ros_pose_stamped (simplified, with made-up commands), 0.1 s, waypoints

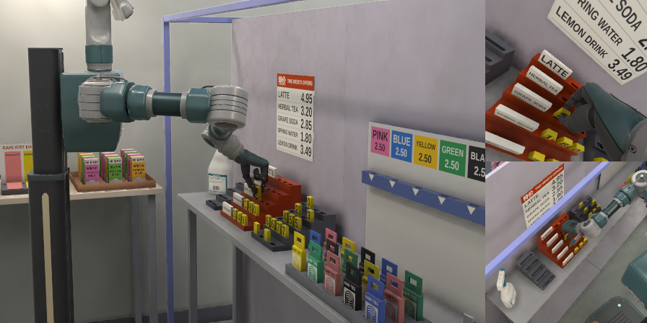R 510 70 102, 15 3 -99, 97 19 15, 0, tips 15 38 124, 16 58 125, 6 45 62, -10 42 56, -22 41 51. Base. Camera 218 -1996 519, 12 98 -16, 99 -12 0
pose: {position: {x: 0.5098, y: 0.0699, z: 0.1018}, orientation: {x: 0.634, y: 0.770, z: 0.058, w: 0.047}}
gripper: {position: 0.0000}
thumb: {thumb_x: 0.0150, thumb_y: 0.0376, thumb_z: 0.1243}
index: {index_x: 0.0158, index_y: 0.0579, index_z: 0.1252}
middle: {middle_x: 0.0064, middle_y: 0.0455, middle_z: 0.0623}
ring: {ring_x: -0.0104, ring_y: 0.0419, ring_z: 0.0560}
little: {little_x: -0.0219, little_y: 0.0411, little_z: 0.0512}
base: {forward: 0.0000, left: 0.0000, turn_left: 0.000}

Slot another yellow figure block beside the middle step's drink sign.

pose: {position: {x: 0.5098, y: 0.0699, z: 0.0938}, orientation: {x: 0.633, y: 0.770, z: 0.060, w: 0.050}}
thumb: {thumb_x: 0.0158, thumb_y: 0.0465, thumb_z: 0.1214}
index: {index_x: 0.0166, index_y: 0.0502, index_z: 0.1218}
middle: {middle_x: 0.0064, middle_y: 0.0449, middle_z: 0.0629}
ring: {ring_x: -0.0097, ring_y: 0.0415, ring_z: 0.0562}
little: {little_x: -0.0214, little_y: 0.0411, little_z: 0.0510}
base: {forward: 0.0000, left: -0.0003, turn_left: 0.000}
